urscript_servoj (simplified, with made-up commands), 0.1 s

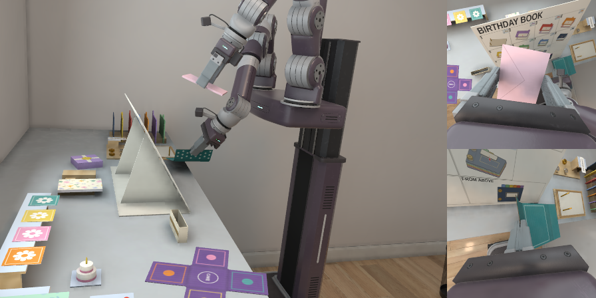R joints -60 30 75 38 131 -56 87, 378 82 916, 50 -40 -77, 2 -88 47, 0. L joints 30 13 -12 133 42 37 92, 411 293 1176, 44 -20 -87, -43 -90 0, 87. Torso joints 797. Base. Camera 689 1392 1278, -29 -92 -25, -96 28 9
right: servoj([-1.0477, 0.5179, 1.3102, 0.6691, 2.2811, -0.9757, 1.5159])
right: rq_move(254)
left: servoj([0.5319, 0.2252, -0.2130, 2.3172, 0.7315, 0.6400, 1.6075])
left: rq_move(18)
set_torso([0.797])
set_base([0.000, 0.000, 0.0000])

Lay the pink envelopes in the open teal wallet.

right: servoj([-1.0548, 0.6114, 1.2596, 0.6273, 2.2819, -1.0074, 1.4993])
right: rq_move(250)
left: servoj([0.5326, 0.2257, -0.2131, 2.3166, 0.7316, 0.6408, 1.6070])
left: rq_move(32)
